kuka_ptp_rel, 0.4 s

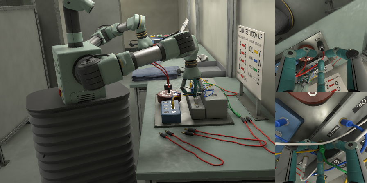R joints 102 7 -111 72 130 -88 100, 579 -14 90, 7 -2 -100, 97 -22 7, 18, tips 0 -17 132, 16 9 133, -15 6 131. L joints 106 56 -83 116 134 -122 -8, 474 290 228, 26 5 -97, 33 94 13, 25, tips 0 21 133, 18 -11 133, -18 -10 132. Torso joints 316. Base. Camera -138 -1248 561, 31 91 -29, 94 -34 -8

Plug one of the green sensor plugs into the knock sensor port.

R: PTP_REL {A1 0.03, A2 0.05, A3 -0.03, A4 0.19, A5 -0.03, A6 0.06, A7 0.10}
R: GRIP(9.8)
R: SET_thumb({thumb_x 0.0, thumb_y 4.6, thumb_z -0.5})
R: SET_index({index_x -3.9, index_y -2.7, index_z -0.2})
R: SET_middle({middle_x 4.7, middle_y -3.3, middle_z 0.5})
L: GRIP(25.6)
